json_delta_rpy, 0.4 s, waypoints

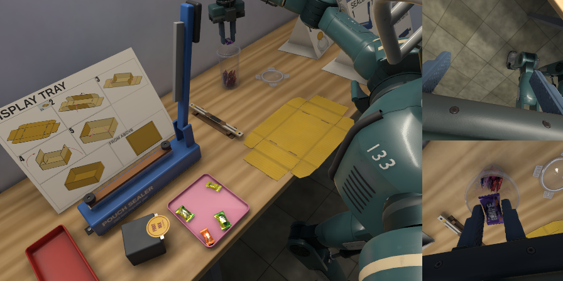R 513 -525 190, 0 0 -100, -80 -60 0, 25. L 348 423 169, 0 0 -100, 0 -100 0, 110. Base. Camera 244 371 630, 28 -65 -71, -95 -30 -9

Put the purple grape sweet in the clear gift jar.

{"right": {"position": {"x": 0.8, "y": 1.5, "z": -36.9}, "rotation": {"roll": 0.0, "pitch": -0.3, "yaw": 0.7}, "grip": 0.13}, "left": {"position": {"x": 0.1, "y": 0.0, "z": 0.0}}, "base": {"forward": -0.3, "left": 0.0, "turn_left": 0.0}}
